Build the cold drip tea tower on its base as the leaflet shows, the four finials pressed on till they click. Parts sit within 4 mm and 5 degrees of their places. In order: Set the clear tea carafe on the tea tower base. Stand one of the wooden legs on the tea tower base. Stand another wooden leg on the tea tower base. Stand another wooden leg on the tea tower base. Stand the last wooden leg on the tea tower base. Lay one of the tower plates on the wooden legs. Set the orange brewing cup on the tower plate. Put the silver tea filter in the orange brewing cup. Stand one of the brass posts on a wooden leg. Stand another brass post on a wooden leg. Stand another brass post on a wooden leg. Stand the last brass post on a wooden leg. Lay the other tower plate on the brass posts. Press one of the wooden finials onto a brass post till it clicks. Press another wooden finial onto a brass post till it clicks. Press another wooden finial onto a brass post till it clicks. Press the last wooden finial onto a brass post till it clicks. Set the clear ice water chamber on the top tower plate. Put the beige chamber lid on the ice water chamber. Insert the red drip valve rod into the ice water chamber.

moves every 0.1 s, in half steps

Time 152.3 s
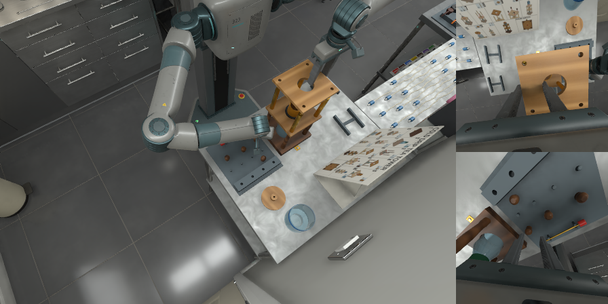C568 R532760376507594533402500519042e446679338 L582688398501600500417501444054e641628459

hold
hold
hold
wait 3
L500498506
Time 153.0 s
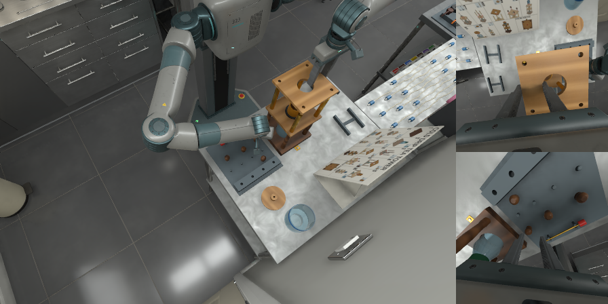C568 R532760376507594533402500519042e446679338 L582689398501600500417500444054e641628459

hold
hold
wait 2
L502498501
L503502503
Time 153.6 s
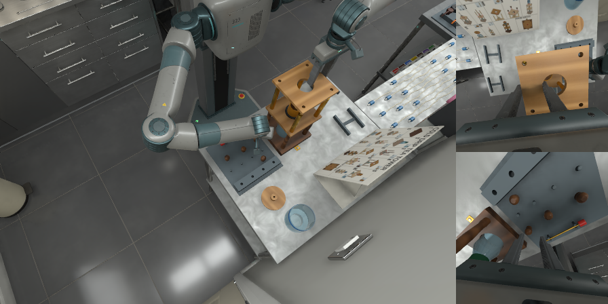C568 R532760376507594534402500519042e446679338 L582689398501600500417500444054e641628459

L504506501
L504510501
L503510500
L502510501
